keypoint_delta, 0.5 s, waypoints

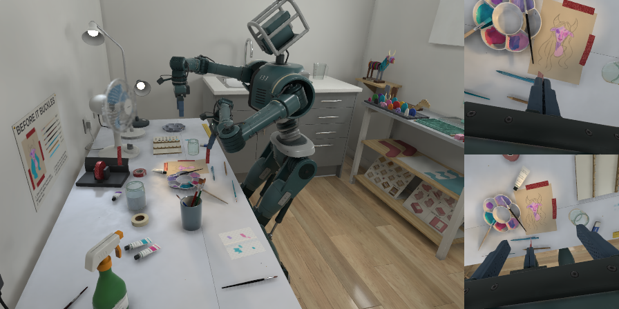R -227 398 1347, 0 100 0, -24 0 97, 110. L -87 558 1307, -33 94 -8, -21 1 98, 1. Base. Camera 685, 1 42 91, 100 -3 0

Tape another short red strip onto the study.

R500500500 L493512506508502499507502508 B500500500
